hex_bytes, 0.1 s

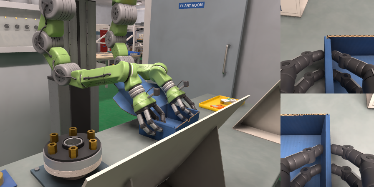R 84 348 747, 53 77 -36, -57 0 -82, 6, tips 18 -12 142, 18 11 142, -18 11 142, -18 -16 143. L 239 351 913, 58 67 -47, -62 -2 -79, 8, tips 18 12 145, 18 -12 145, -18 -12 146, -18 13 146. Base. Camera 1269, 1 27 96, 100 -5 0

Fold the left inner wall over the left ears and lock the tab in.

800800800800800800FFF8008008008008008008008008008008008008037FF7F880B8007F7E1880083980D8007CC80D8007C6807800838802800800800
